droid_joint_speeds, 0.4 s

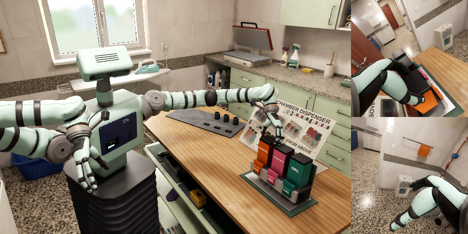R joints 11 126 36 144 -119 100 -78, 350 -261 339, 43 20 -88, 59 -80 11, 81, tips 13 -10 103, 18 89 104, 3 90 105. L joints 55 74 -27 66 133 -91 11, 555 427 202, -12 -31 -94, -92 38 -1, 57, tips 14 -6 104, 18 -75 105, 4 -75 106. Torso joints 272. Base. Camera 853 -536 760, -59 69 -43, 77 64 -3

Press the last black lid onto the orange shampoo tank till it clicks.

[0.00, 0.00, 0.00, 0.00, 0.00, 0.00, 0.00, 0.00, 0.000, 0.000, 0.000, 0.000, 0.000, 0.000, 0.000, 0.000, 0.000, 0.00, -0.01, 0.00, -0.01, 0.00, 0.00, 0.00, 0.12, -0.003, 0.016, -0.001, 0.000, -0.014, 0.000, 0.000, -0.013, 0.000, 0.000, 0.000, 0.000, 0.000]
